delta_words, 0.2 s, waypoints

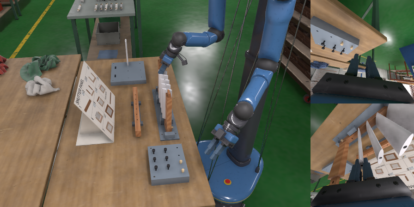R 20 752 1341, -40 90 14, -33 0 -94, 11. L 214 840 793, -57 75 -35, 52 0 -85, 24. Base. Camera 982, -1 59 81, 100 2 0

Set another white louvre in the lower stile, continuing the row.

R right 1 down 1 away 1 tipaway 0 open 11 L right 0 B500500500
